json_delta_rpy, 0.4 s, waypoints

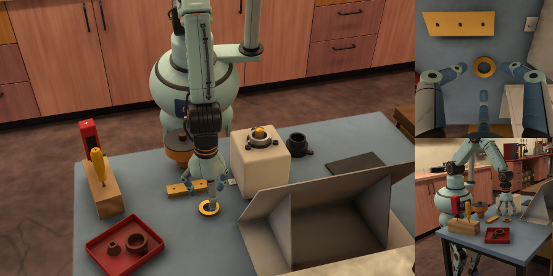R 501 24 60, 0 0 -100, 34 94 0, 69, tips 0 -43 147, 37 21 146, -37 21 147. Base. Camera 1325 11 886, -79 2 -61, 4 100 -3

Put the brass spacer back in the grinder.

{"arm": {"position": {"x": 0.6, "y": 1.5, "z": -43.1}, "rotation": {"roll": -0.1, "pitch": -0.3, "yaw": 0.0}, "thumb": {"thumb_x": 0.0, "thumb_y": -0.2, "thumb_z": 0.0}, "index": {"index_x": 0.3, "index_y": 0.1, "index_z": 0.0}, "middle": {"middle_x": -0.4, "middle_y": 0.2, "middle_z": 0.0}}, "base": {"forward": -0.2, "left": -0.1, "turn_left": 0.0}}
